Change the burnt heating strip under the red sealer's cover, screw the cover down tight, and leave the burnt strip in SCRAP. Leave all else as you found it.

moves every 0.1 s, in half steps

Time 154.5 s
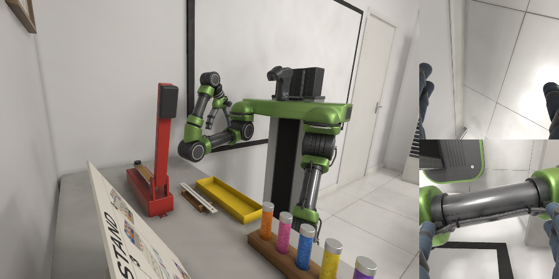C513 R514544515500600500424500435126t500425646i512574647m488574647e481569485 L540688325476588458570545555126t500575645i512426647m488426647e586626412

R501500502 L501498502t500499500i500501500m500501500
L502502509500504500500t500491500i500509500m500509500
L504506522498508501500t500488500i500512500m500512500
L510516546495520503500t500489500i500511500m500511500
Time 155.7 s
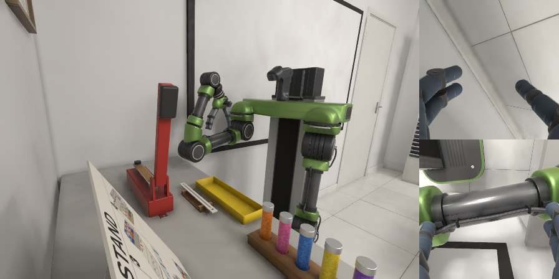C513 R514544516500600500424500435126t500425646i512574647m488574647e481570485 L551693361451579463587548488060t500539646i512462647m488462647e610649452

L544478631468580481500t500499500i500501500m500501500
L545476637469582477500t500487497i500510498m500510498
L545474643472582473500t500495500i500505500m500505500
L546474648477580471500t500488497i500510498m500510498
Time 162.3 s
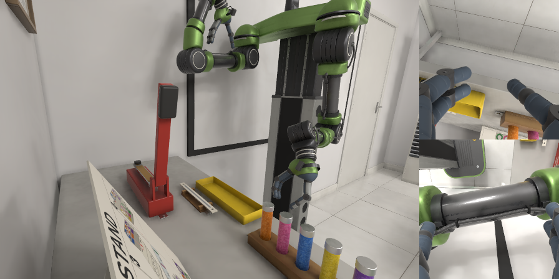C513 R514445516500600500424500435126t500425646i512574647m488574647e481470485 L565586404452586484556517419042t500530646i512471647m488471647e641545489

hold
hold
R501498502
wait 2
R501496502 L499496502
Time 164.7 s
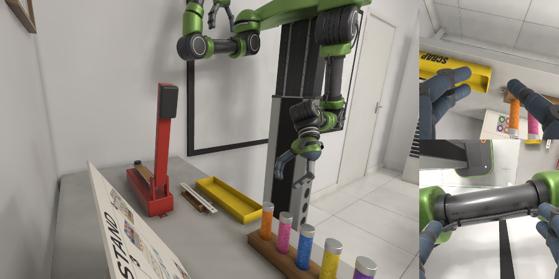C513 R513428515509599506425511435110t500435646i512563647m488563647e481458486 L565569404452586485556517419042t500530646i512471647m488471647e641528489

R478542467547498405500t500511499i500489499m500489499 L495496503499508496500
R474554459553502384500t500511500i500489500m500489500 L495496503500512494500
R473564455555506370500t500512500i500488500m500488500 L495496503500514494500
R472572453553514361500t500513500i500487500m500487500 L495494505498518491500
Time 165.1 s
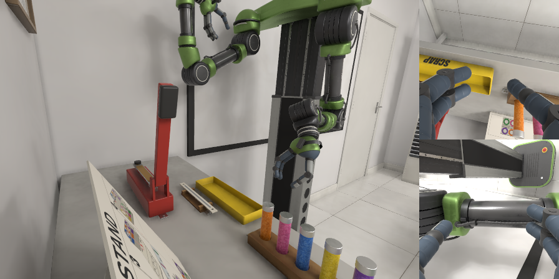C513 R511435509558576530446563444085t500449646i512550647m488550647e486487497 L564568404454588487552515416042t500530646i512471647m488471647e640528488

R472576451548524360500t500506500i500495500m500495500 L495494505499520489500
R471580448546532359500t500511500i500492500m500492500 L495492505497522489500
R468582443545542363500t500503500i500497500m500497500 L495494505497524489500
R463584438544552367500t500511499i500491500m500491500 L495494505497526487500
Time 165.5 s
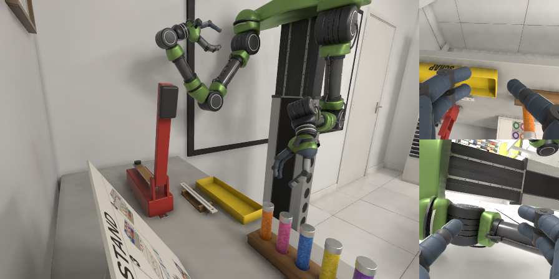C513 R507445502595508530502595469064t500460646i512541647m488541647e505516517 L563568405458590491543512411042t500530646i512471647m488471647e639529486

R456590434546562372500t500525494i500480497m500480497 L493494504497526487500
R453594431551568379500t500499500i500499500m500499500 L493494504497526487500
R446602427555574387500 L493494504497526487500
R443606424560578396500i500510501m500510501 L495494503497526487500
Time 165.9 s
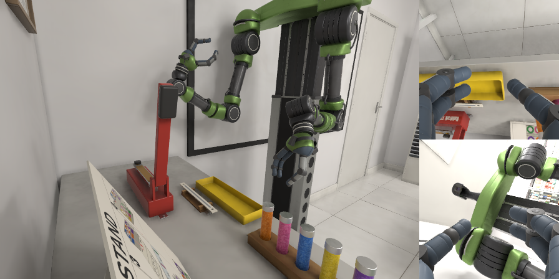C513 R500456490582443493555582481051t500466645i512534646m488534646e531531538 L562567406463593495531508405042t500530646i512471647m488471647e638530484

R439614423565580408500 L495494503497526487500
R437618422570580420500 L495496503497524487500
R436622424575578432500 L495496503497524487500
R438622426579572441500 L495496503497526487500
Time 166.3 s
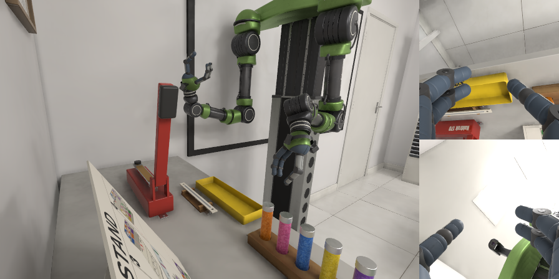C513 R489473477537426443579557477061t500460645i512539646m488539646e553533554 L561566406469595499519505402042t500530646i512471647m488471647e636530482

R438622431582566450500 L495494503497526487500
R443620438586560460500 L495494505497528487500
R445618445588552469500 L495494505497526487500
R451614451588546475500 L495494505497526489500
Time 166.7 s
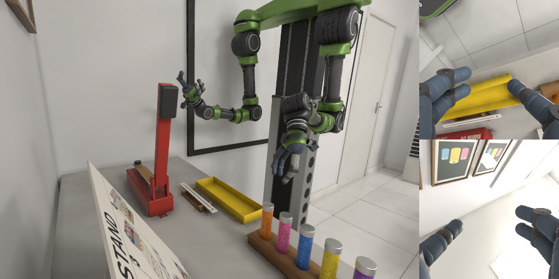C513 R478492466497454411583549472062t500460645i512539646m488539646e564531562 L560566406476597501505503400042t500530646i512471647m488471647e634531480

R456608457585538480500 L495494503497526489500
R463600463582530483500 L495496503497526489500
R467598468582524488500 L495496503497526489500
R471598471584518490500 L495494503497526487500
